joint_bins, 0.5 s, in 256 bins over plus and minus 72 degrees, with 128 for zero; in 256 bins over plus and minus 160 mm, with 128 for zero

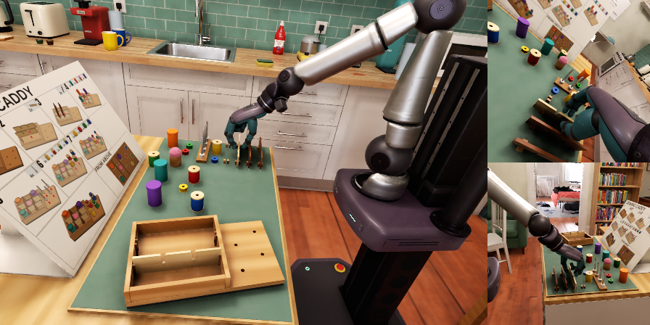R joints 51 3 23 123 38 20 -54, 448 -145 901, 5 -1 -100, 99 -12 5, 15, tips 15 32 125, 24 62 125, 7 62 126, -10 40 66, -21 39 60. Torso joints 546. Base. Camera 551 626 1310, -13 -84 -52, -99 10 10

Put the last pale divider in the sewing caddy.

128 129 128 129 130 127 126 40 128 128 128 128 128 128 128 128 128 128 128 128 128 128 128 128 128 128 128
